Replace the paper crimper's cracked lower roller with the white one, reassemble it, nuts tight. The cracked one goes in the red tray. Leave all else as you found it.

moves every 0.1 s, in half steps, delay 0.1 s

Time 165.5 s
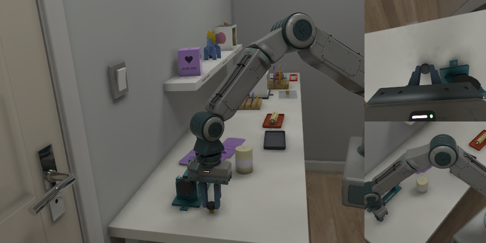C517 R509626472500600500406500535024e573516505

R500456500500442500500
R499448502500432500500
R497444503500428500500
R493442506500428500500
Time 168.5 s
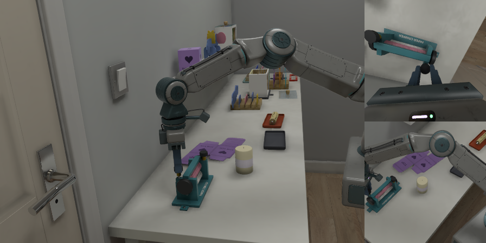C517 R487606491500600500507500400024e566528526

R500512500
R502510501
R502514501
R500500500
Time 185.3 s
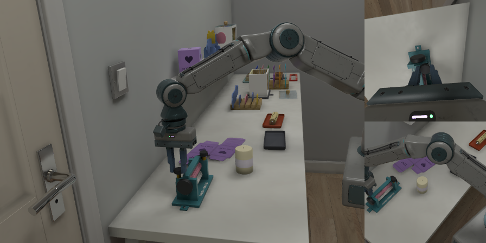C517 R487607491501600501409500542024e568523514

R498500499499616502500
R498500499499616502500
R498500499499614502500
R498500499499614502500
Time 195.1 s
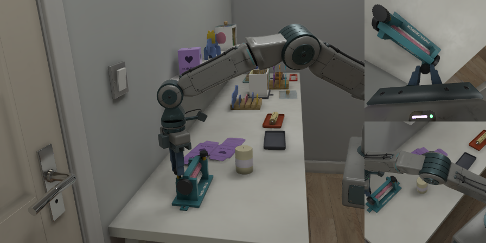C517 R487608491501600500549499413024e571524489

hold
hold
R500500500500514500500
R500500500500532500500
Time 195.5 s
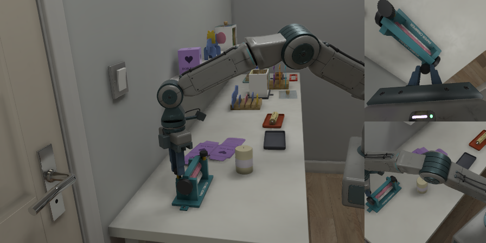C517 R487608491501600500551499414024e571523490

R501500498500542500500
R501500498500544500500
R501500498500544500500
R501500498498544499500
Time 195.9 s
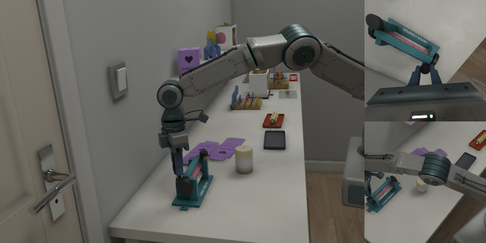C517 R487608491500600500526500403024e571524488

R503500499498544499500e502506484
R503500499498542499500e502518460
R501500498498530499500
hold
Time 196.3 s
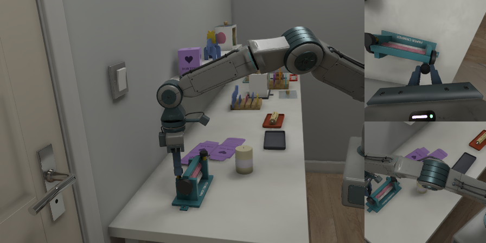C517 R487608491500600500499500400024e572526484

hold
R500500500500500500500
hold
hold
hold
R500500500500500500500
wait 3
R500500500500500500517
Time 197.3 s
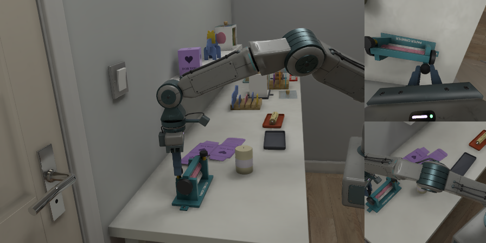C517 R487608491500600500496500400024e572527482

hold
hold
hold
hold
R502494501
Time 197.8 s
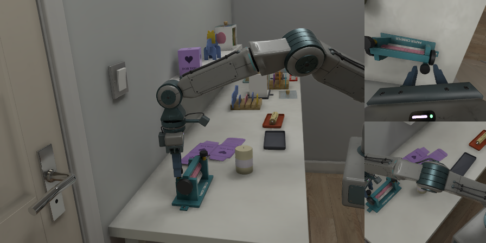C517 R487608491500600500496500400041e572527482

R503486499500502500500
R504468500e509492493
R508452501500502500519e514484492
R523438500e527464491
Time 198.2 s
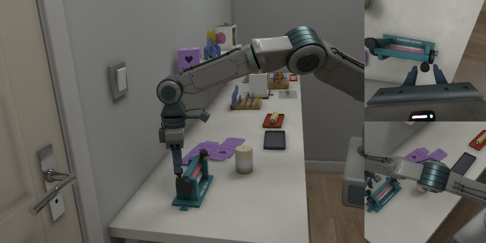C517 R488604491500600500495500400041e573526482

R544432502
R561434501
R570444502
R559460501
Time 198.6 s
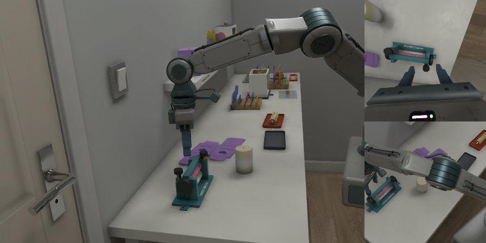C517 R497590491500600500495500400060e581515480

R542474501
R521486501
R508494501
hold
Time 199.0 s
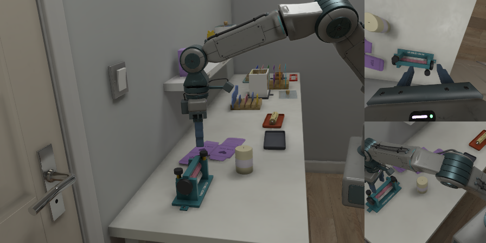C517 R505585491500600500495500400060e590507479

hold
hold
hold
hold
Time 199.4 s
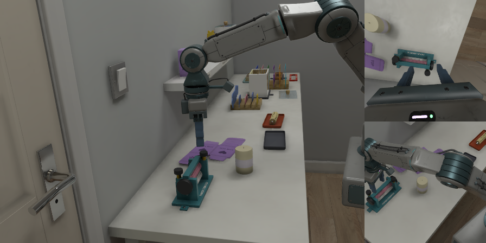C517 R505585491500600500495500400060e590507479

hold
hold
hold
hold
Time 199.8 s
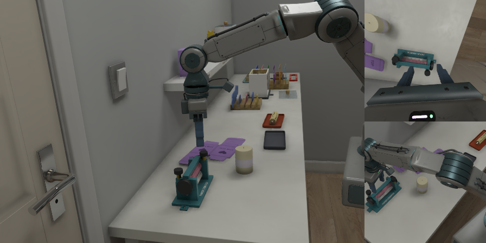C517 R505585491500600500495500400060e590507479

done
